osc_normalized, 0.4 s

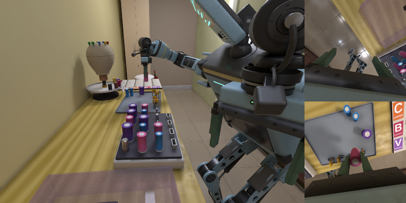R 387 -564 183, 0 -1 -100, -31 -95 1, 31. L 404 331 219, 0 0 -100, 47 -88 0, 110. Base. Camera 619 498 414, -23 -90 -38, -97 26 -2

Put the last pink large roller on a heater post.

[0.026, 0.217, 0.041, 0.003, -0.005, 0.014, 0.51, 0.000, 0.000, 0.000, 0.000, 0.000, 0.000, -1.00, 0.000, 0.000, 0.000]
